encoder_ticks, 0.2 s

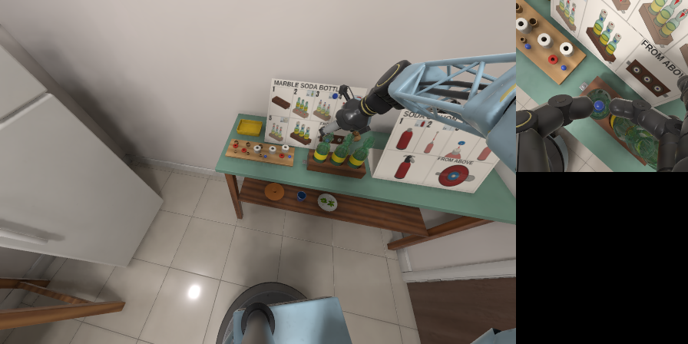R joints -64 26 3 89 23 46 32, 293 757 208, -15 44 -88, 94 35 2, 17, tips 0 -22 157, 30 102 173, 0 19 160, -30 102 173. Torso joints 335. Base. Head 83 55. Camera -52 275 675, 7 56 -82, 99 -12 0
1316,2339,2084,3063,2315,2574,2417,17,0,-22,157,30,102,173,0,19,160,-30,102,173,335,0,0,2048,2996,2679

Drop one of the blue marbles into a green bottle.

1316,2340,2084,3064,2315,2572,2416,32,0,-31,159,30,120,161,0,25,160,-30,118,163,335,0,0,2048,2995,2679
